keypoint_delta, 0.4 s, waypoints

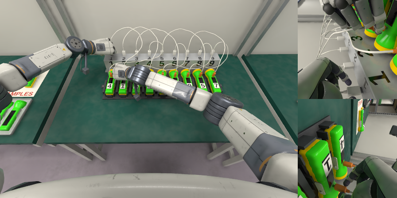R -139 521 534, 0 60 80, -100 0 -1, 5, tips 16 33 124, 16 62 125, 7 45 63, -10 43 56, -22 42 51. L -211 463 646, 0 63 78, -99 9 -7, 13, tips 14 -27 124, 18 -65 126, 7 -44 65, -10 -42 57, -22 -41 52. Base. Head 0 55. Camera 604, 0 82 57, 100 0 0

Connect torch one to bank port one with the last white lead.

R499486504494500499505500499t500507499i501493499m500499511r500497510l501497509 L501483503513500501487502499t501490500i499511500m500500509r500502508l501502508 B500500500
